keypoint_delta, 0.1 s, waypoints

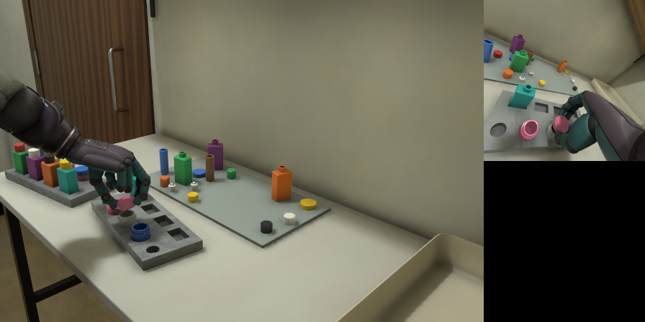R -211 361 720, 18 98 5, 97 -19 18, 28, tips 14 25 124, 23 68 125, 6 68 125, -10 42 56, -22 42 51. Base. Camera 430, 0 37 93, 100 -1 0

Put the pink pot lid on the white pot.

R495506497513497501486503496t502515497i499492498m500492498r500500500l501500501 B500500500
